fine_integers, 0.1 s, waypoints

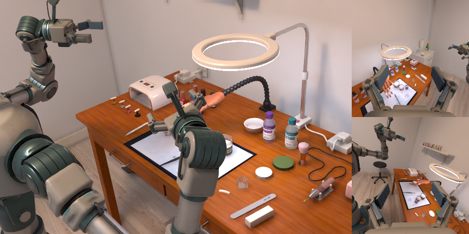R 291 -396 473, 51 86 -8, 83 -46 31, 96. L 408 5 553, 54 -84 -7, -84 -54 -4, 96. Base. Camera -274 -984 915, 60 62 -50, 67 -74 -10
29083,-39626,47341,-15747,-12590,-17358,9599,40837,453,55299,16779,-9538,15927,9599,0,0,0

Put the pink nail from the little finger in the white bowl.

30635,-38504,46266,-15802,-12544,-17231,9599,40911,455,55315,16768,-9528,15935,9598,-3,0,-1
